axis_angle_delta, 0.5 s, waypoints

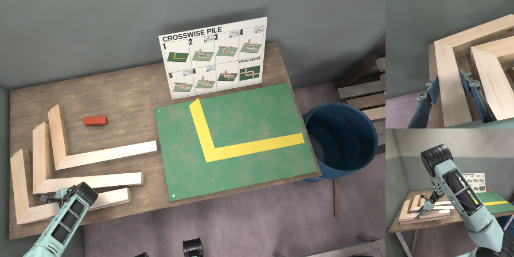R 491 318 47, 3 71 -71, 100 -6 -1, 50. Base. Camera 369 -217 1061, 28 -6 -96, -26 -97 -2

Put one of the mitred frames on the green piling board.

position: 0.0 0.0 5.2; rotation: 0.17 -0.98 -0.13 1.1; gripper: 4.0
base: 0.0 0.0 0.0
